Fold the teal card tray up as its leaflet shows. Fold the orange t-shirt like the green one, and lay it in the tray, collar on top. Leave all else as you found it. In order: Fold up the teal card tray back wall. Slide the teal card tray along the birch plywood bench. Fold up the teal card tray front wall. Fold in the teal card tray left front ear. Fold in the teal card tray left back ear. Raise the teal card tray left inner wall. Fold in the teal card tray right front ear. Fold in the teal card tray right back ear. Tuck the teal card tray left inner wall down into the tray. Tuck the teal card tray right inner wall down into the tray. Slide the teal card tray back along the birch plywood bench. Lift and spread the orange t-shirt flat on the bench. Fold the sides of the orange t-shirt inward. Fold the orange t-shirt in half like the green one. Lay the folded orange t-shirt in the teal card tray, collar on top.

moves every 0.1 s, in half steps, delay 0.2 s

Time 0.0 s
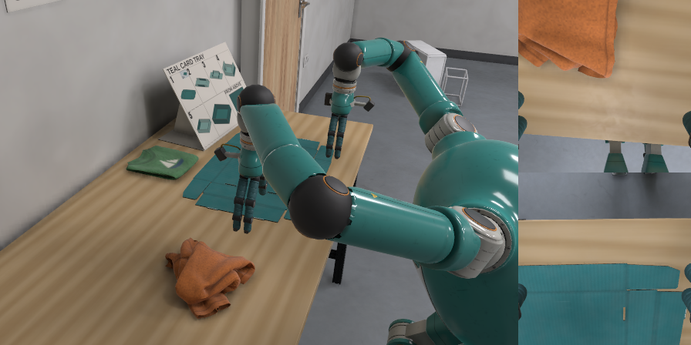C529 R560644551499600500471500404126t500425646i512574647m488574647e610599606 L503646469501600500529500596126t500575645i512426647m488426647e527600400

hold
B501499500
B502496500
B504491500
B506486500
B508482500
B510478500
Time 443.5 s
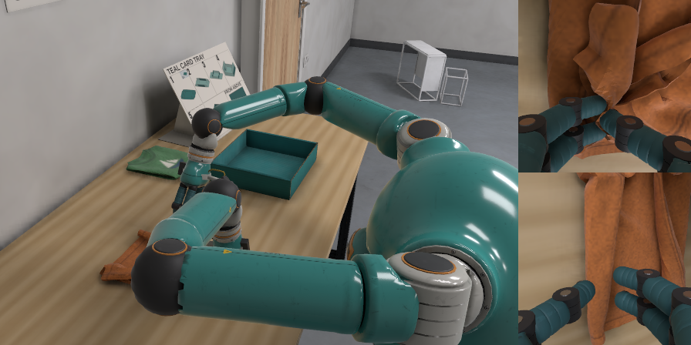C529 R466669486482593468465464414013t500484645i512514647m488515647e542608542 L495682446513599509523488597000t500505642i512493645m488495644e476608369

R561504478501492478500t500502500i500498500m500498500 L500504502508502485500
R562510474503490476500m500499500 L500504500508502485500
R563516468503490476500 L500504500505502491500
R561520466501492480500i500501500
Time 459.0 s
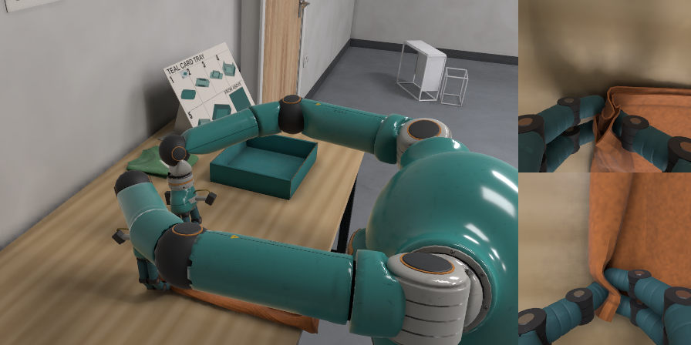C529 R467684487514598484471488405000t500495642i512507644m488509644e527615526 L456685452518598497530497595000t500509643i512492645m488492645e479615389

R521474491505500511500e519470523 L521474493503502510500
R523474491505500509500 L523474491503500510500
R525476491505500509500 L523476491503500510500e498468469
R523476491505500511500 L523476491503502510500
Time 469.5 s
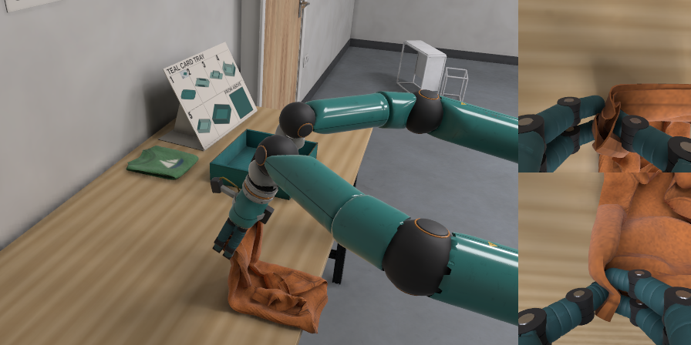C529 R502651474463593508479500402000t500495642i512507645m488508644e594599496 L491651439464592514538500593000t500509643i512492645m488492645e554598370

L496500499
R498500502 L498500500
hold
hold
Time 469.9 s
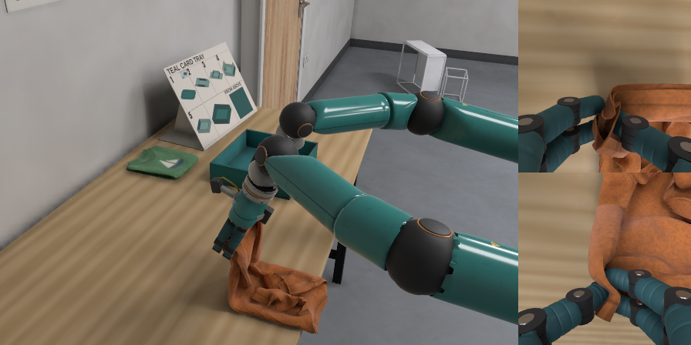C529 R502650474463593508479500402000t500495642i512507645m488508644e594600495 L491651439464592514538500593000t500509643i512492645m488492645e556598370

hold
hold
R515502496501500504500 L515500496501500504500
R527504492503500508500 L530502490503500508500
R534502490502500512500 L536500489505500511500
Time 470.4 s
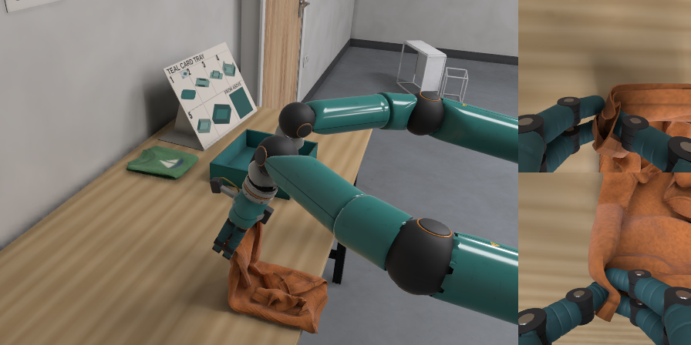C529 R502651474463592508479500402000t500495642i512507645m488508644e594600495 L491651439464592514538500593000t500509643i512492645m488492645e555598370

R534502488500500512500 L534500488505500511500
R534506490501500510500 L532504488505500511500i500508497
R531508492503498510500 L530508490505500509500
R531512492503498510500 L530512490505500509500
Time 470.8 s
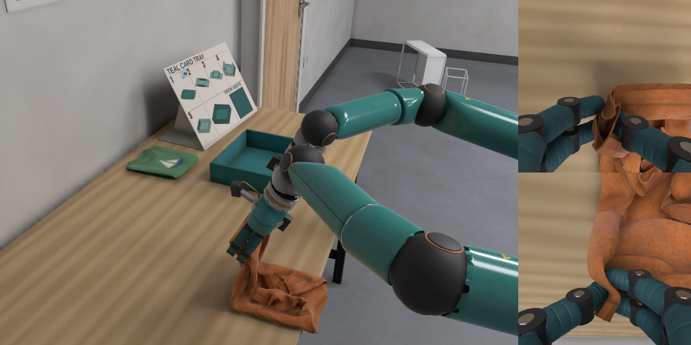C529 R509651472455589510479500402000t500495642i512507645m488508644e599599505 L498651436456588517538501593000t500509643i512492645m488492645e554596359

R530516490501500510500 L530516490505500509500
R530520490501500510500 L527520492503502508500
R527522492503500510500 L527524492503502510500
R527524494503500510500 L528524490505500511500
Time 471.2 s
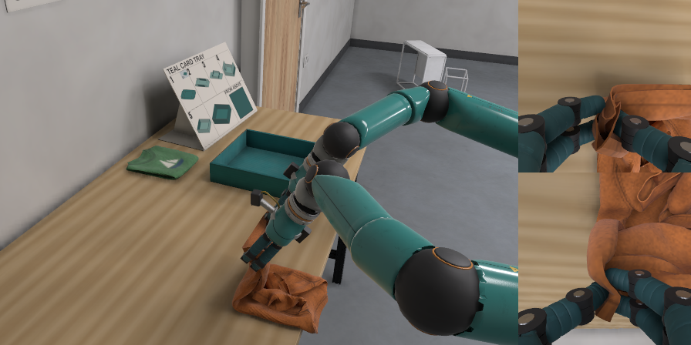C529 R515654470447584511480500402000t500496642i512507645m488508644e604599511 L505654434450584521538500592000t500509643i512492645m488492645e554595352

R527522492503500510500e512502516 L526522489505500509500
R527522492503500510500 L525522491505500511500
R525522493503500510500 L525522491505500511500
R525524493503500510500 L525522493503500510500
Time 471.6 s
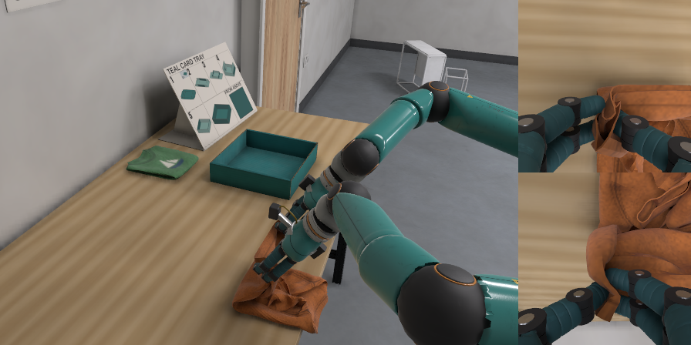C529 R521658468440579512480500402000t500496642i512507645m488508644e607600515 L510659432444579524539500592000t500509643i512492645m488492645e554597346

R525524491503500510500 L525522493503500510500
R525524491503498510500 L525524491505500511500
R525524493501498510500 L524524489505500509500
R525522493500500512500 L525524491505500511500
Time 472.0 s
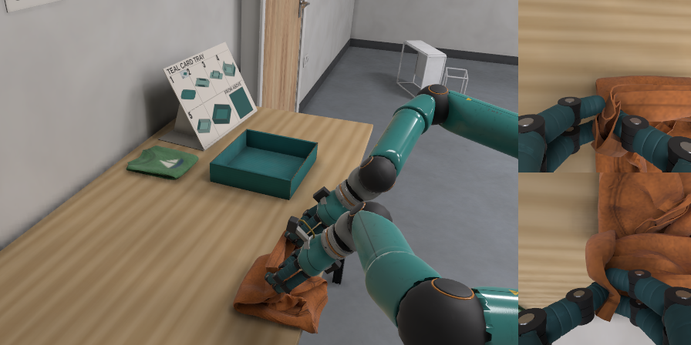C529 R527663466434574513480500402000t500496642i512507645m488508644e608603518 L516663431438574526539500592000t500509643i512492645m488492645e553600344

R525522493502500512500 L525524491505500511500
R525524491503500510500 L525522493505500511500e499514496
R525524491503500510500 L525522491505500511500
R525524491503500510500 L527524494503502510500
